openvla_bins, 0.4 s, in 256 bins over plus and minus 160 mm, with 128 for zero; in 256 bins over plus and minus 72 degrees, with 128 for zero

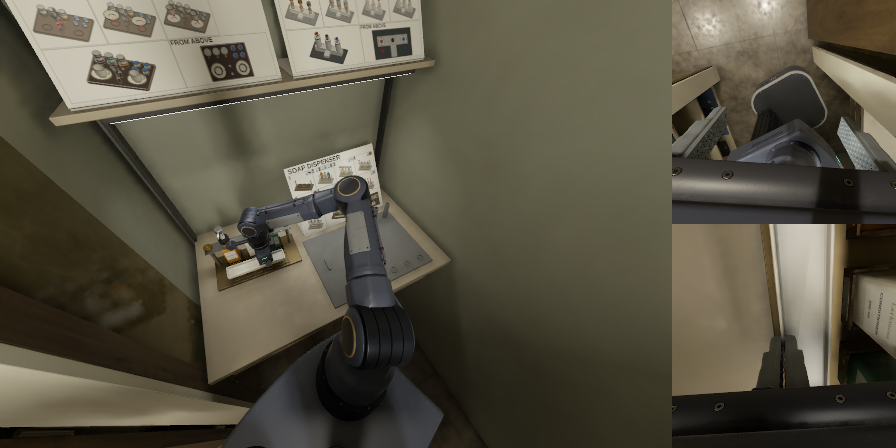R -253 143 837, 0 67 74, -41 -68 61, 2. L -411 419 148, 0 66 75, -19 -74 65, 110. Base. Head -45 48. Camera 779, 0 -66 -75

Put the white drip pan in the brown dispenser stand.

130 131 136 134 124 132 1 128 128 128 128 128 128 255 128 128 128 128 128
